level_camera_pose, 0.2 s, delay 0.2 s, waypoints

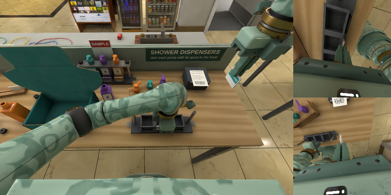R 269 252 268, 0 100 1, 100 0 8, 3. L 68 483 194, 2 100 -1, 1 -1 -100, 3. Base. Head 0 55. Camera 1350, 0 82 57, 100 0 0
R567563317500600501600500508003 L517621298502600499501499400003 B500500500 E500500

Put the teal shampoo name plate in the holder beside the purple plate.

R567563317500600501600500507000 L517623298502600500501500400000
